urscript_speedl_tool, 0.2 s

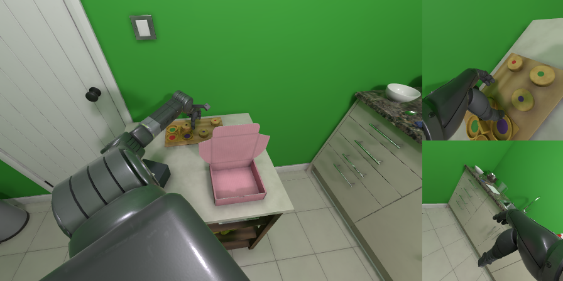R 518 448 -70, 26 94 22, 71 -34 61, 96, tips 15 -12 123, 21 106 124, 4 106 125, -13 107 122, -28 104 102. L -83 583 694, 0 100 0, -22 0 -98, 73, tips 15 -3 124, 24 -90 126, 6 -91 125, -10 -40 66, -21 -39 60. Base. Head 49 46. Camera 651, 0 72 69, 100 0 0

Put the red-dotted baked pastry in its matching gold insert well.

speedl(in_tool([0.000, 0.000, 0.000, 0.00, 0.00, 0.00]), a=5) # right
rq_move(0) # right
set_thumb([0.000, 0.000, 0.000]) # right
set_index([0.000, 0.000, 0.000]) # right
set_middle([0.000, 0.000, 0.000]) # right
set_ring([0.000, 0.000, 0.000]) # right
set_little([0.000, 0.000, 0.000]) # right
speedl(in_tool([0.105, -0.091, 0.005, -0.02, 0.00, 0.03]), a=5) # left
rq_move(62) # left
set_thumb([0.000, 0.000, 0.000]) # left
set_index([0.000, 0.000, 0.000]) # left
set_middle([0.000, 0.000, 0.000]) # left
set_ring([0.000, 0.000, 0.000]) # left
set_little([0.000, 0.000, 0.000]) # left
set_base([0.000, 0.000, 0.00])
set_head([0.00, 0.00])
